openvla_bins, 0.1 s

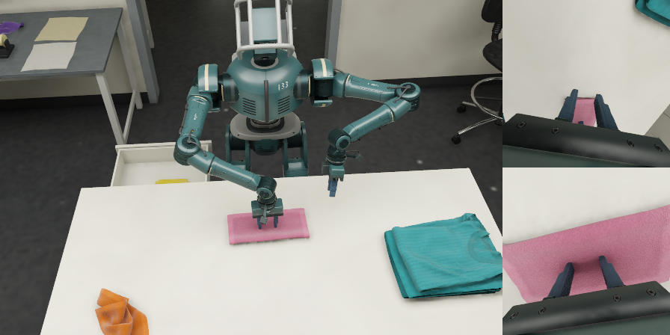R 61 213 1838, 4 69 72, -100 9 -3, 47. L 292 84 1798, -4 86 50, 2 50 -86, 31. Base. Camera 2281, -4 -70 -71

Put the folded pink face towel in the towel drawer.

128 129 129 128 128 128 102 128 128 128 128 128 128 72 128 128 128
